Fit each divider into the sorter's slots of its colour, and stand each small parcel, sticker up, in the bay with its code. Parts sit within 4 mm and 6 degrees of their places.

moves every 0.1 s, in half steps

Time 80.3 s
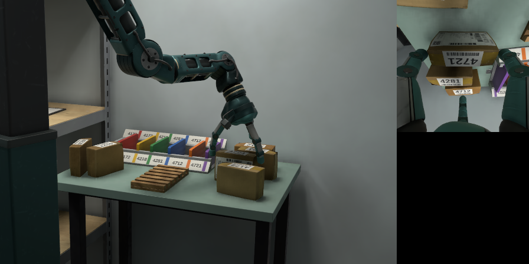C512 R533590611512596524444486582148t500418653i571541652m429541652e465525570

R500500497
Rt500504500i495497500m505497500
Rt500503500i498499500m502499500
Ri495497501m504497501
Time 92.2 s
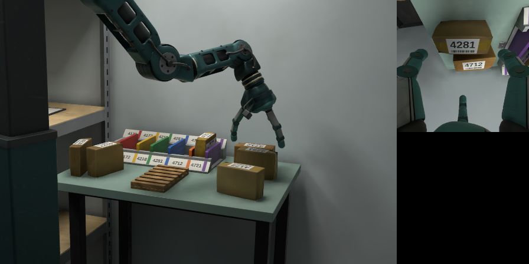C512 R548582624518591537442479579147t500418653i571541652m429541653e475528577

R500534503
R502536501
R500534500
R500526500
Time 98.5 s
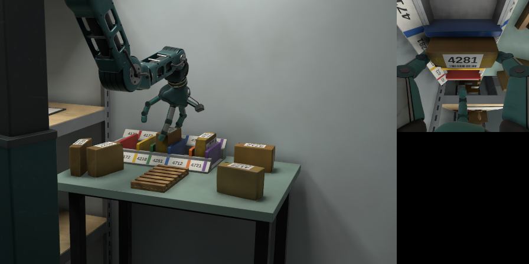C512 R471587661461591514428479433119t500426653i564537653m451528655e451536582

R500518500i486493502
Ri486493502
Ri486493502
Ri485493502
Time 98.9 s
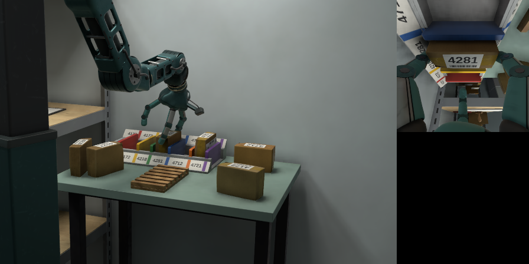C512 R471589661461591514428480433119t500427653i564537653m451528655e451536582

Ri485493502
Rt500507501i489495502
Rt500502501i496498501
R498502499t500499500i501500500
Rt500499500i501501500m499501500
Rt500499500i501501500m498501500
R500500500t500499500i502501500m497502500
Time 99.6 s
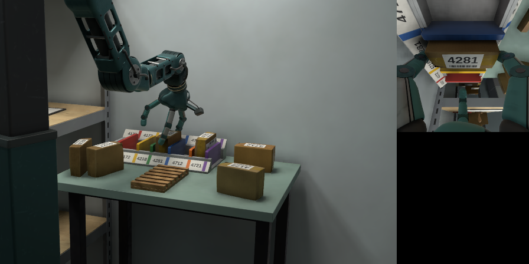C512 R471589661461591514428480433124t500423653i566538652m450529655e451536582

R500498500t500496500i505503500m492505500
R500494500t500491499i507504500m483510499
R500490500t500493499i505503500m483510498
R502478501t500498500
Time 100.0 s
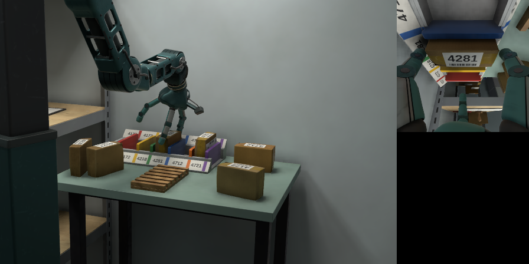C512 R471588660461591514428479433148t500415652i573542652m433539654e451536582

R506468499500504500500i499499500m494503498
R518458496502512501500t500502501i498499500
R531458491500520503500
R549466487500530503500t500501500
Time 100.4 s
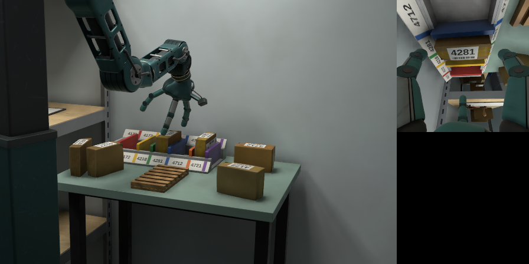C512 R476580660462591518422479441148t500417653i571541652m430541653e452536582

R561476485500536503500
R565488483500538503500
R566492484500538503500
R566496484503538502500
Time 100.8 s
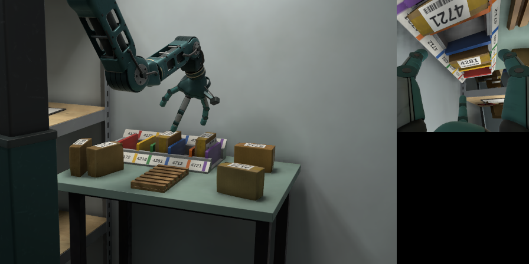C512 R488577657466590528411478461147t500418652i571541652m429541653e456535580

R563498484503538502500
R565500483502538501500
R563500484502538501500
R563500484502538501500
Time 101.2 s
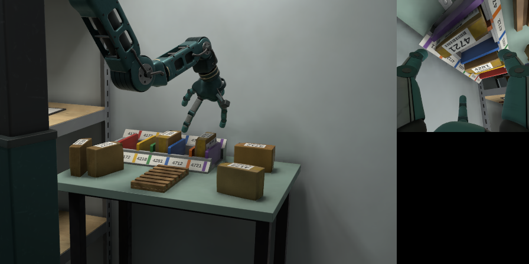C512 R503577653474588539403476489147t500418652i571541652m429541653e459535579

R563500484502538501500
R565500483503538500500
R563500484503538500500
R563500484503538500500
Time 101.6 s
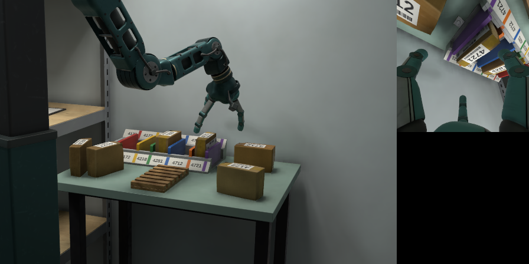C512 R516577650485587546404476515147t500418652i571541652m429541653e463533578

R563500484503538500500
R563502484502538501500
R563500484503538500500
R563500484503538500500
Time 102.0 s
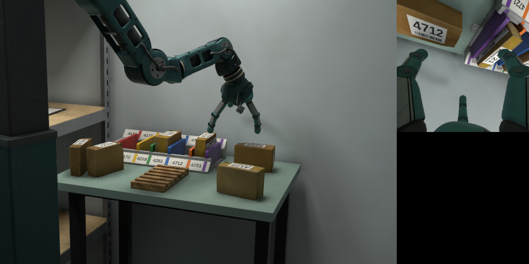C512 R530577647498586551412475540147t500418652i571541652m429541653e468531579

R563502484503538500500
R562502486503538500500
R559506486503536500500
R548508488501530498500
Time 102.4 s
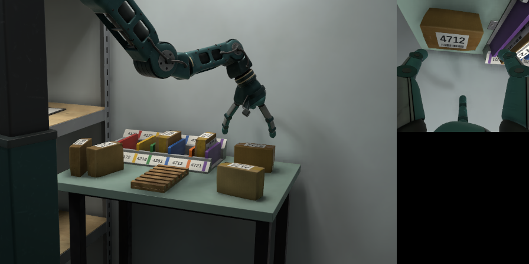C512 R543578644511585551425473561147t500418652i571541652m429541653e473526581

R539510491501522498500
R522510494501514498500
R510508497
R503506500500502500500
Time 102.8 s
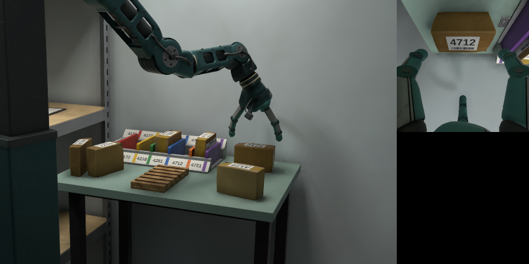C512 R547580643516585551431473567147t500418652i571541652m429541653e476524582

R500502500
hold
hold
R499512502
R500524503
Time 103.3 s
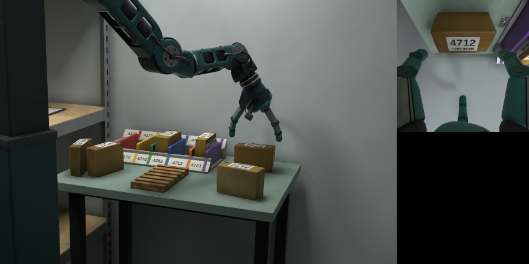C512 R547581643516585550431473567147t500418652i571541652m429541653e476524582

R500534503
R502536501
R500534500500502500500
R500526500
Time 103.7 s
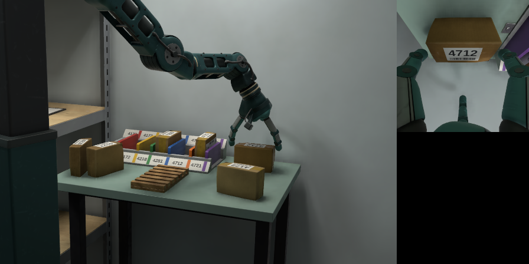C512 R548587643516585550431473567147t500418652i571541652m429541653e477522583

R498518499
R500510500
Re500506500
hold
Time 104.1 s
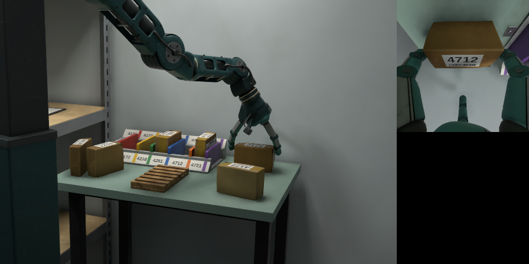C512 R548590643517585550431473568147t500418652i571541652m429541653e478522584

hold
hold
R498500499t500503500i497498500m502499500
R500500497t500505500i495497500m504498500
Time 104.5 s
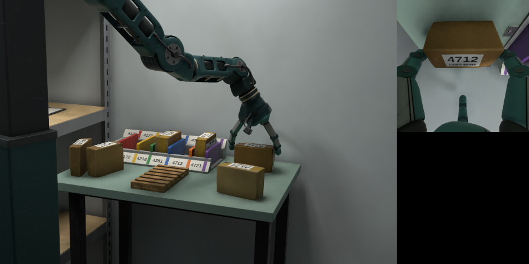C512 R547590643517585550431473568144t500420652i569540652m431540653e477523584

Rt500505500m504498500
Rt500504500i497498500m503498500
Rt500502501i496498501m503498501
Rt500506501i490494502m509495502
Rt500510502i485491503m514492503
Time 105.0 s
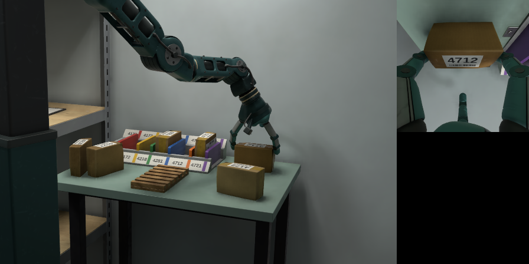C512 R547590643517585550431473568130t500425653i564537653m439535654e477523584

hold
R500496500t500512502i486492502m509495501
R498482499500498500500m505497500
R497462500500496500500
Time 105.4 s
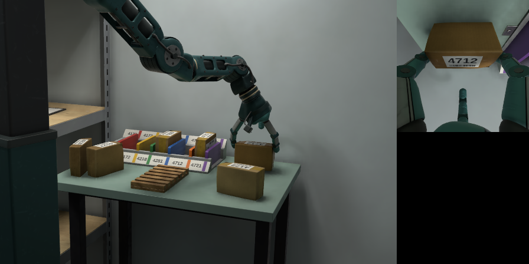C512 R547588643516585550431473567120t500426653i563536653m450529656e477523583

R494434501500488500500t500510501
R489410505500480500500
R478402506500472500500
R466408510500466500500
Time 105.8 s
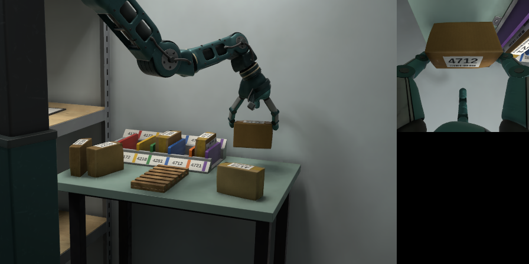C512 R545573644510585552423474558120t500426653i563537653m450529655e475526581

R453432513500462500500
R448454517502462501500
R444480516502462501500
R445492514502460501500
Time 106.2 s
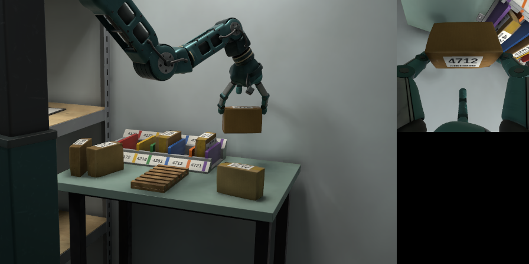C512 R532562647494585553409474533120t500426653i563537653m450529655e473528580

R443500513502460501500
R446500513502462501500
R446500513500462500500
R445498514500462500500
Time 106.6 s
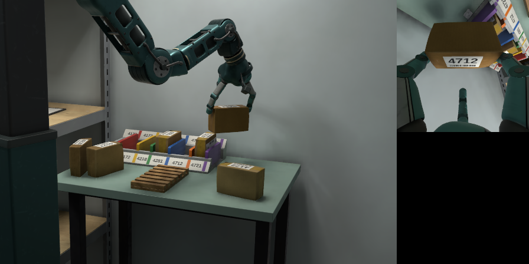C512 R521562650480584550404474506120t500426653i563537653m450529655e470530579

R443500513502460501500
R445502512502460501500
R447500511500462500500
R447498511500462500500
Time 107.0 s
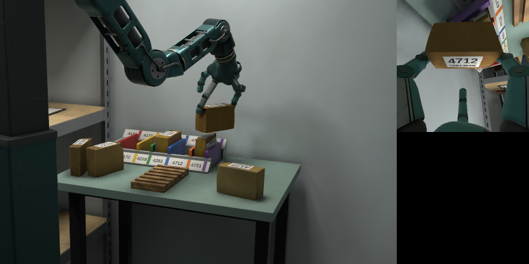C512 R509562652467584542406474480120t500426653i563537653m450529655e468531580

R446498510500462503500
R446500510500462503500
R447502511500462500500
R447504511500462500500
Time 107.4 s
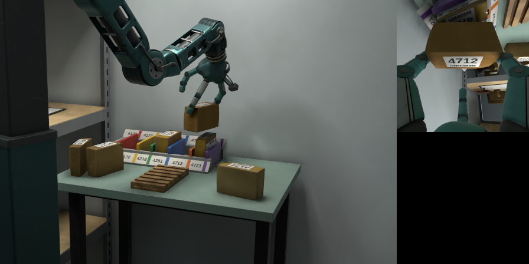C512 R498562654456584532415473455120t500426653i563537653m450529655e466531581

R449512510502462501500
R450522508500462503500
R462536505499468502500
R475542504500478500500
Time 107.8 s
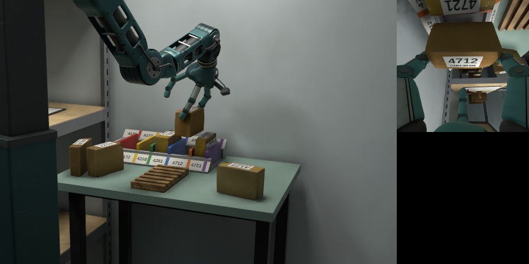C512 R488568655449584520429472435120t500426653i563537653m450529655e465531583

R486536502500488500500
R496522499500494500500
R501510498
R501502498
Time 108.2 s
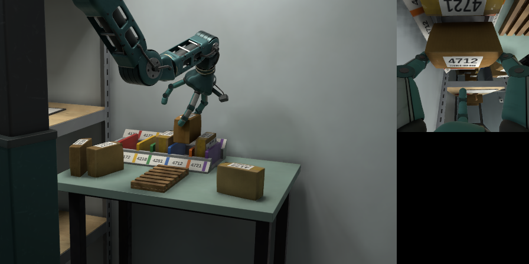C512 R487572655448584518432472432120t500426653i563537653m450529655e464531583

hold
hold
R500506500
R500514500
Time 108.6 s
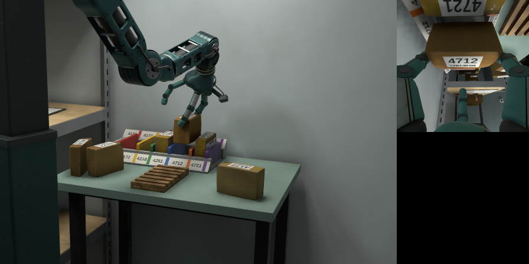C512 R487573655448584518432472432120t500426653i563537653m450529655e464532583

R500520500
R501522498
R500528500
R500534500
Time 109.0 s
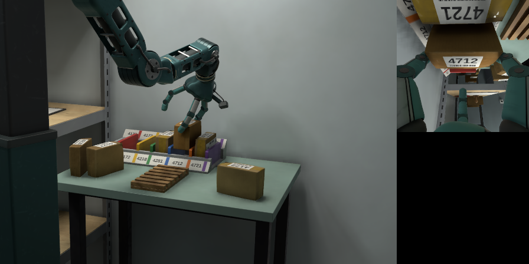C512 R487578655448584518432472432120t500426653i563537653m450529655e463532582

R500542500
R500544500
R500540500
R501532498501500498500
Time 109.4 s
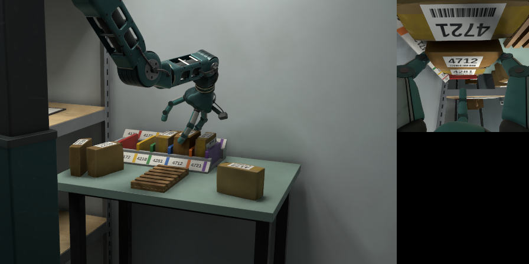C512 R487587655448584518432472432120t500426653i563537653m450529655e463532582

R501524498
R498518499
Rt500510502i486491502
hold
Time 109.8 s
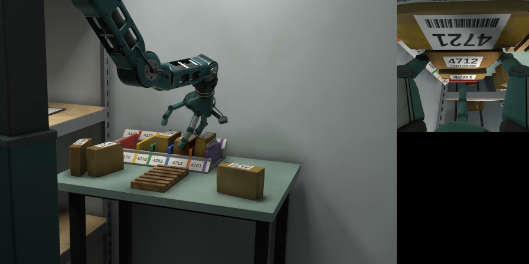C512 R487589655449584518432473432120t500427653i564537653m450529655e463532582

R500504500
Ri486491502
Rt500507502i490493502
R497502500t500502501i497498501
Rt500499500i501500500m499500500
Rt500499500m499501500
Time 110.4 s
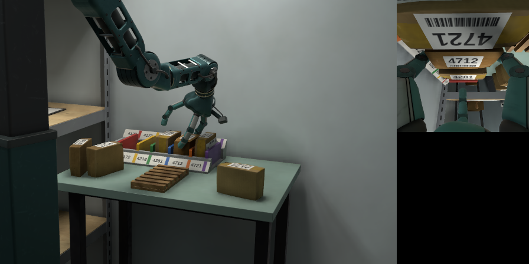C512 R487589655449584518431473432122t500425653i565538653m450529655e463533582

Rt500499499i501501500m498501500
Rt500498500i501501501m497502501
R500498500t500495499i504502500m492505500
R500494500t500491500i506504500m484509499
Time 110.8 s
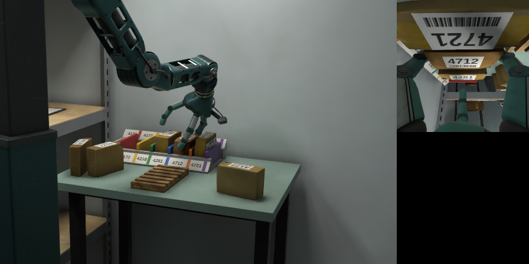C512 R487589655449584518432473432132t500421652i569540653m444532656e463533582

R500490500t500495500m485509498
R501476498m489507497
R502462497500504500500t500502500i499500500
R511452485500512500500i498499500m497502498
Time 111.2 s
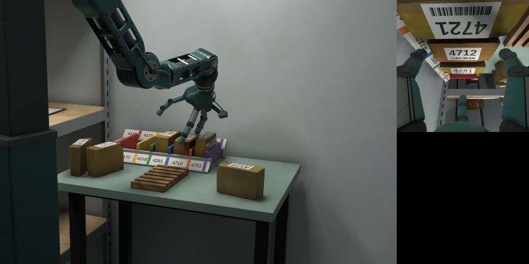C512 R488584655449584519430473434147t500418652i572542653m431540653e463533581

R520454470498522499500
R527466453498532499500
R532480446498538499500
R534494443497538498500
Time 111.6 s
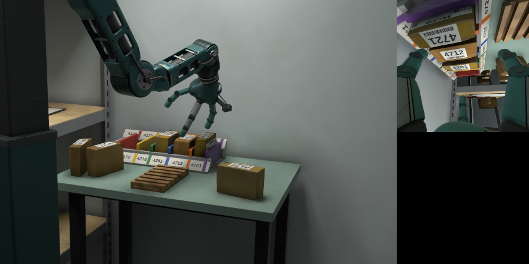C512 R494577645456585530416473452147t500418652i571541653m429541652e460537574

R534498443497538498500
R534500443497540498500
R534500443497540498500
R534502443497538498500
